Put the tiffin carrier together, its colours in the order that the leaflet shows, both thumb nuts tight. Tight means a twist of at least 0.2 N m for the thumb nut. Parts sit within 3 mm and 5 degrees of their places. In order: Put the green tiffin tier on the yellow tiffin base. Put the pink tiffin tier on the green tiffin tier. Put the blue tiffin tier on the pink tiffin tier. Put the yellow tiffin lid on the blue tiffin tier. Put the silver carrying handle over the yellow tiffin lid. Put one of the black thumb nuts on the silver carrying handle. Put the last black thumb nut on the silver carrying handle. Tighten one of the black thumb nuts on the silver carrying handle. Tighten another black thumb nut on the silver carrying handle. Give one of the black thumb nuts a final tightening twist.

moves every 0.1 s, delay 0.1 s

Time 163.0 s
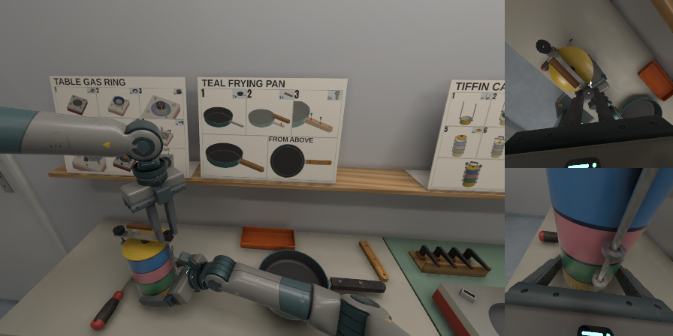C528 R424660356416549523527500596115e560627309 L444605352500600500581500559026e373521309 E505528

L501499499500568500500e497511503
L501499499500568500500
L501499499500569500500e498510503
L501499498500569500500
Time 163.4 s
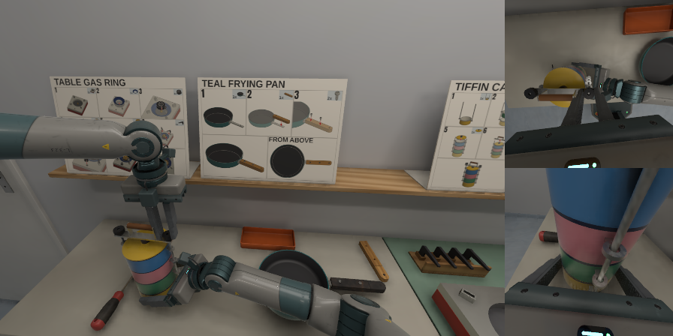C528 R424660356416549523526500596115e560627310 L444606352500600500598500479026e372525310 E505528

L501499498500568500500
L501499498500568500500e499511503
L501499499500568501500
L501499499500569501500e500508503
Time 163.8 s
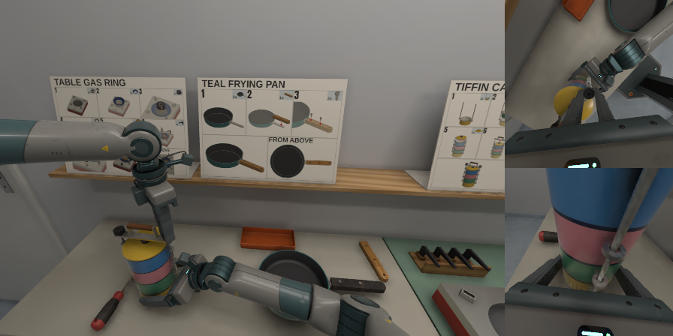C528 R424660356416549523527500596115e560627309 L444606352500600500550500413026e371528311 E505528

L501499499500568501500
L501499499500568501500e500508503
L501499498500568500500
L501499499500569500500e501507503
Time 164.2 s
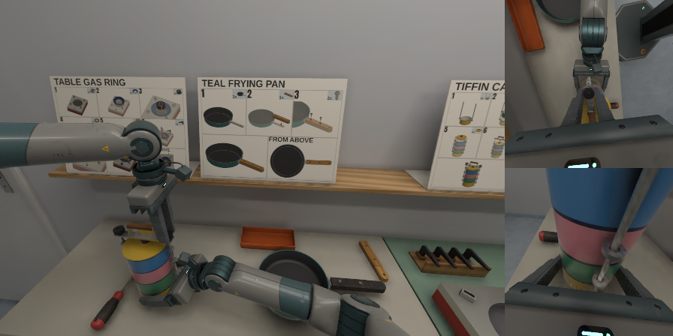C528 R424660356416549523527500596115e560627310 L444606352500600500469500405026e370531311 E505528

L501499498500569500500
L501499498500569500500
L501499498500568500500e499508502
L501499499500568501500
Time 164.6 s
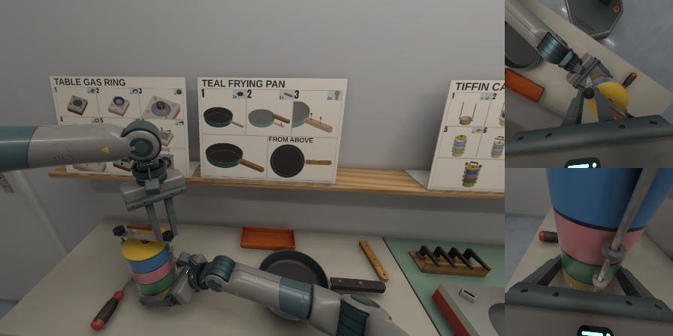C528 R424660356416549523527500596115e560627309 L444606352500600500408500460026e370534312 E505528

L501499499500568501500
L501499499500568501500e501507503
L501499499500568501500
L501499498500569501500
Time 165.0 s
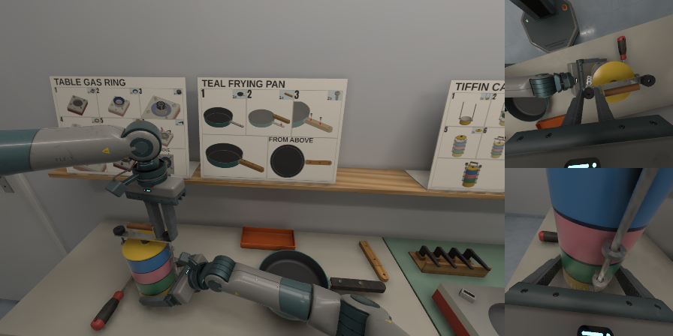C528 R424660356416549523527500596115e560627309 L444606353500600500405500531026e370536312 E505528

L501499498500563501500e500505502
L501499499500543500500
L501499499500521500500
hold
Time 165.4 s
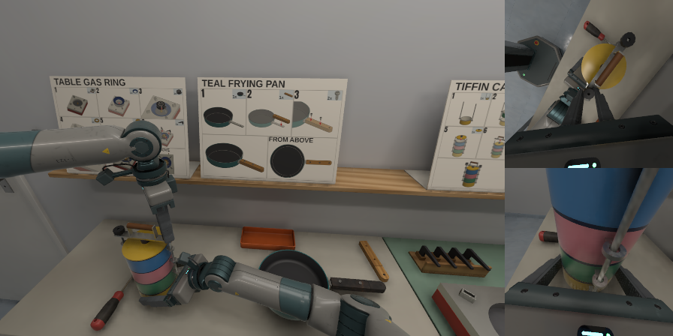C528 R424660356416549523527500596115e560627309 L444606352500600500445500584026e370538313 E505528

hold
hold
L501499498500500500515
L501499498500500500509
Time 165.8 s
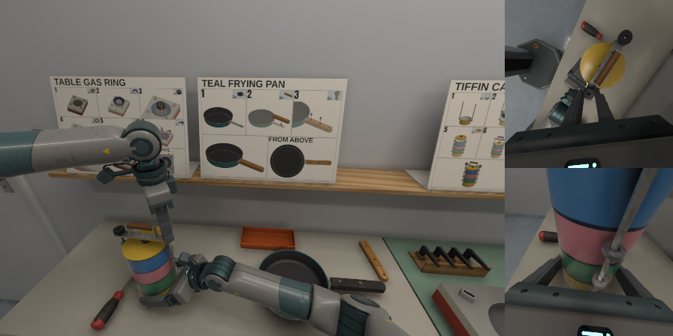C528 R424660356416549523527500596115e560627310 L444606353500600500447500585041e370538313 E505528

hold
L501499499
L501497499
L501488499
L501478499501495501500
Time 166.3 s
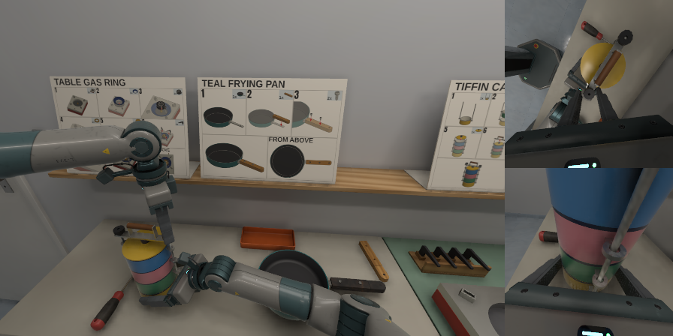C528 R424660356416549523527500596115e560627310 L444606352500600500447500585035e369538313 E505528

L501474499501474501500
L501477498500452500500e503485498
L501485499500437500500e503486498
L501493499500433500500e502488498
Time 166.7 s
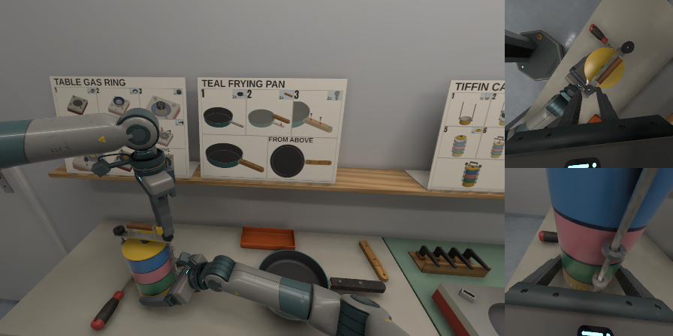C528 R424660356416549523527500596115e560627310 L444598352500600500421500561035e370532312 E505528

L501498499500432500500e502491499
L501499499500432500500
L501499499500432500500e502492499
L501499499500432500500
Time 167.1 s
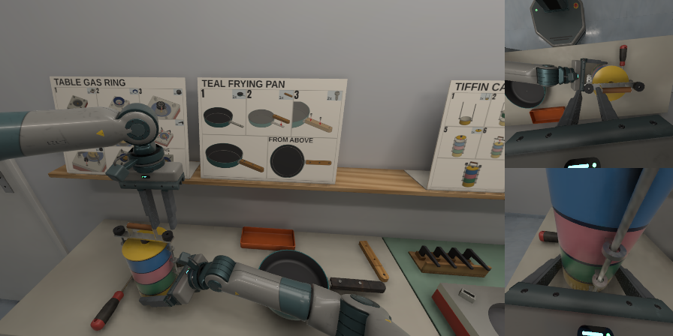C528 R424660356416549523527500596115e560627310 L444597352500600500400500493035e371530311 E505528

L501499499500431500500e502491498
L501499498500431500500
L501499499501432500500e501490497
L501498499501432500500
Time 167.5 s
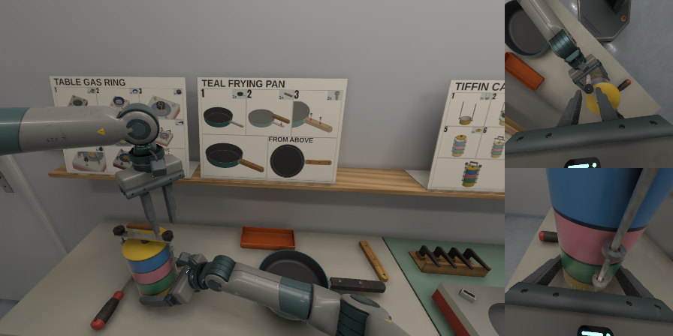C528 R424660356416549523527500596115e560627310 L444597352499600500448499415035e371525310 E505528

L501499499501432500500
L501499499500431499500e503490498
L501499499500432499500
L501498499500432500500
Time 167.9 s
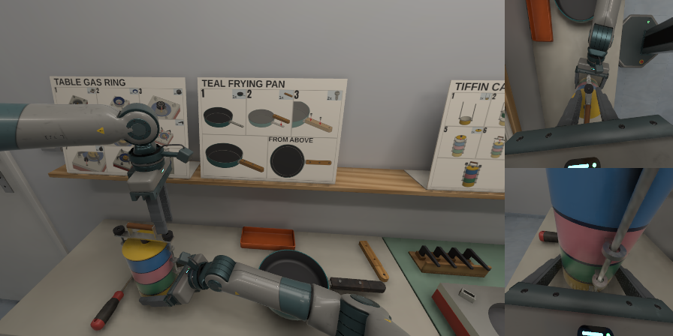C528 R424660356416549523526500596115e560627310 L444597353500600500518500402035e372523309 E505528

L501499498501432500500e504489498
L501499499500431500500
L501499499500431500500
L501498499500432500500e506487498
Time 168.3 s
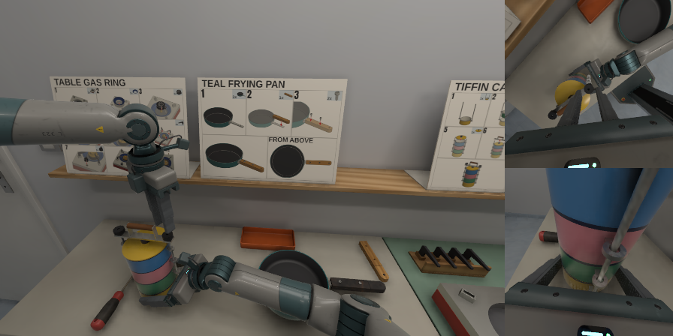C528 R424660356416549523526500596115e560627310 L444597352500600500585500448035e373519308 E505528

L501499498500432501500
L501498499501432500500
L501499498500432500500e507486497
L501499499500432500500
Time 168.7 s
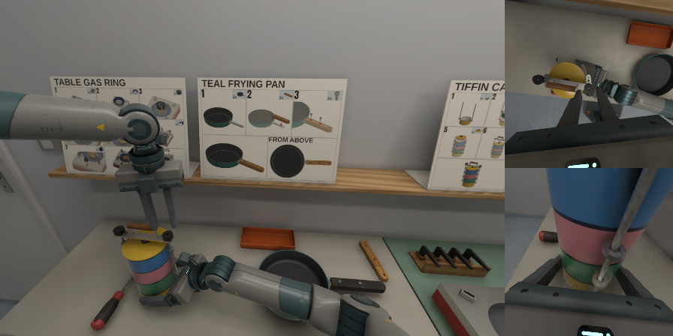C528 R424660356416549523526500596115e560627310 L444597352500600500596500529035e374514307 E505528

L501499499500431500500
L501498499500431500500e509484497
L501498499500432500500
L500500498500437500500
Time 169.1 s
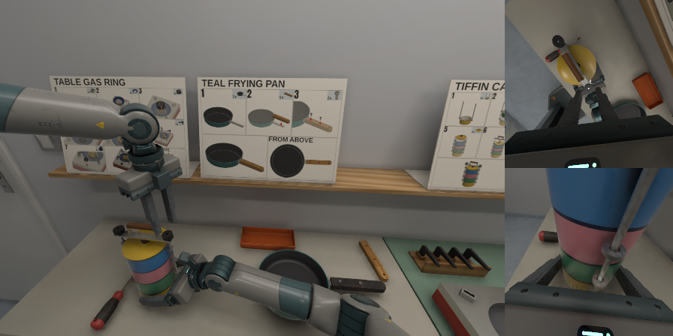C528 R424660356416549523526500596115e560627310 L444597352500600500532500595035e377507305 E505528

L500507499500457501500e504500504
L500514498e499513509
L501520499
L501521499
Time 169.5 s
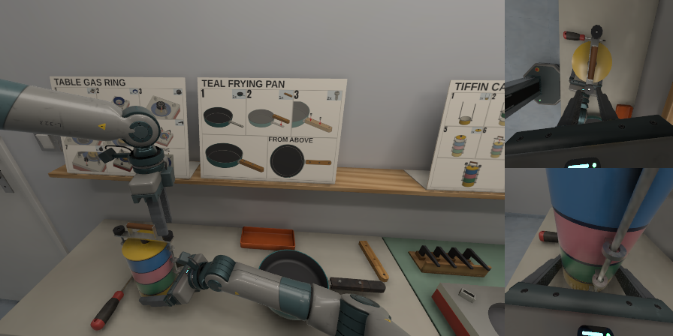C528 R423660356416549523526500596115e559627310 L444599353500600500485500599035e378507305 E505528

L501516499
L501509498
L501504498
hold
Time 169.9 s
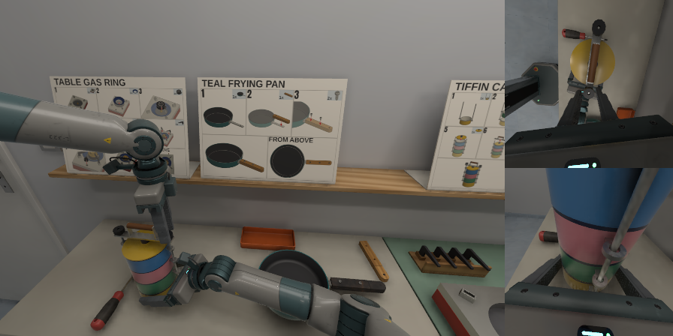C528 R424660356416549523526500596115e560627310 L444606352499600500485500599035e378511308 E505528

hold
hold
L501498499500500500465
hold
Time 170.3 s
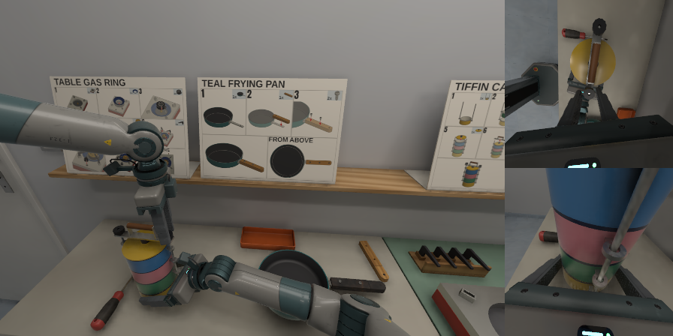C528 R424660356416549523526500596115e560627310 L444606352500600500485500599027e378511308 E505528

hold
hold
L501499499501505500500
L501499499500525500500e494514504
L501498499500547500500e489524505
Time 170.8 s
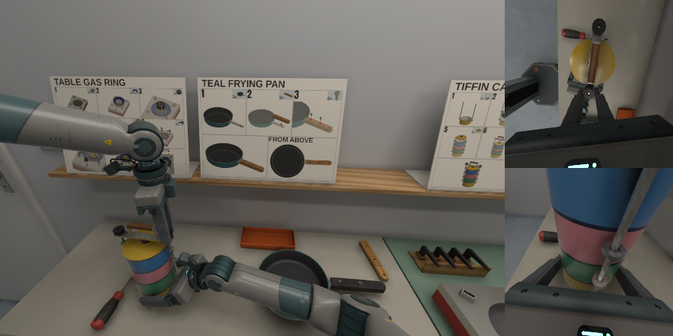C528 R424660356416549523527500596115e560627310 L444606352500600500486500599026e378511308 E505528

L501498499500562500500
L501498498500567500500
L501498498500568500500e494515503
L501499498500569500500
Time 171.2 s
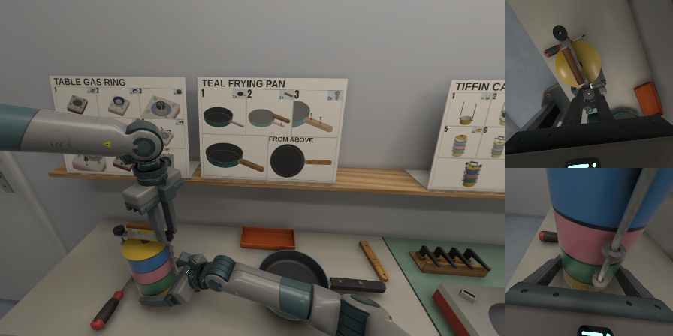C528 R424659356416549523526500596115e560627310 L444606352499600500549500587026e374518309 E505528

L501498499500569500500e497511503
L501499499500569500500
L501498499500568500500
L501499498500568500500e498511503
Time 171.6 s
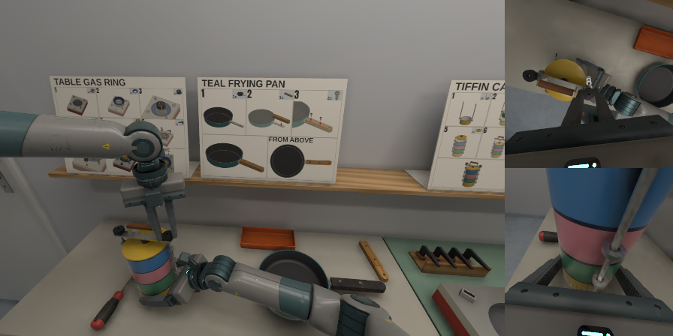C528 R424660356416549523527500596115e560627309 L444606352500600500598500521026e373522310 E505528

L501498498499568500500
L501498498499569500500
L501498498500569500500e499510503
L501498499500569500500
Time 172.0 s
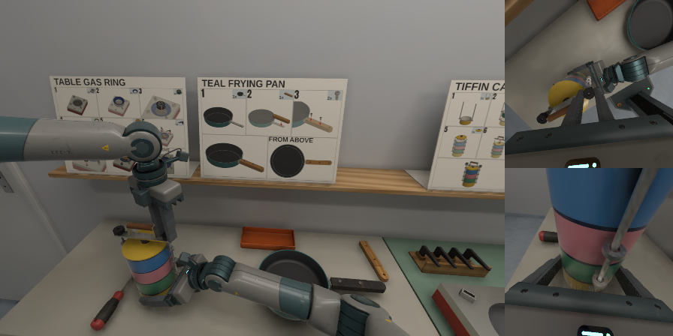C528 R424660356416549523527500596115e560627309 L444606352500600500581500441026e371526310 E505528

L501498498500568500500
L501499499500568501500e500508503
L501498499500568501500
L501498499500569501500
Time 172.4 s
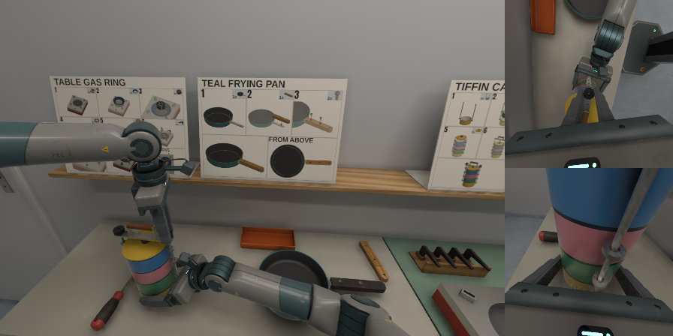C528 R424660356416549523527500596115e560627309 L444606352500600500510500401026e371530311 E505528

L501498499500569500500e500508503
L501498498500568500500
L501498498500568500500
L501499498500568501500e501507503
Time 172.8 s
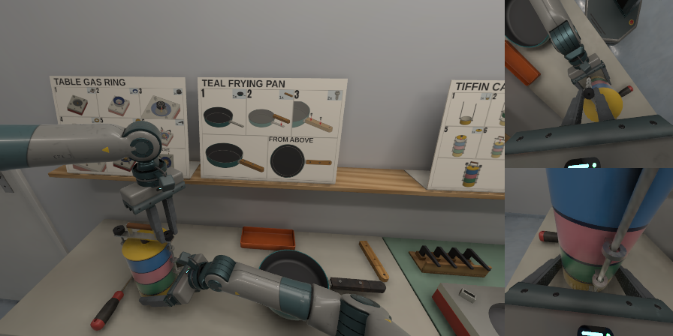C528 R424660356416549523526500596115e560627310 L444606352500600500433500426026e370532311 E505528

L501499499500569501500
L501498499500569501500
L501498499500569501500e500508503
L501498499500568501500
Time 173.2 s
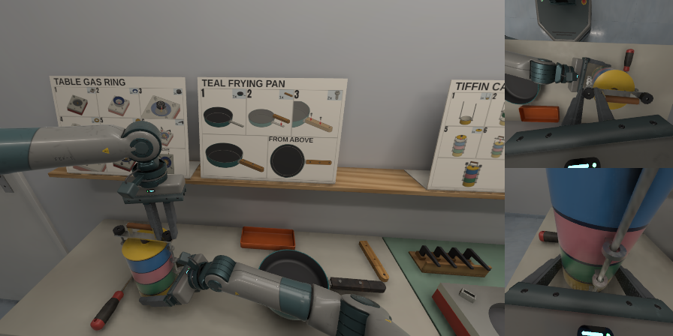C528 R424659356416549523527500596115e560627309 L444606352500600500400500501026e370535312 E505528

L501498499500568501500e500504502
L501498498500563501500
L501498498500543501500
L501498498500522501500
